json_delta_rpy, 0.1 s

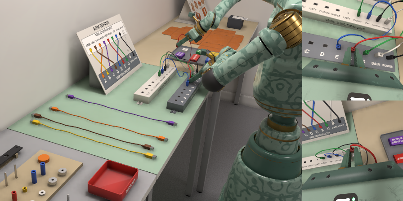R 568 -209 159, 71 1 -70, 1 -100 0, 11. L 435 -28 56, 72 1 -70, 1 -100 -1, 11. Base. Camera 68 1526 729, 30 -84 -45, -92 -38 7

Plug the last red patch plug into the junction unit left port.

{"right": {"grip": 0.00}, "left": {"grip": 0.23}}
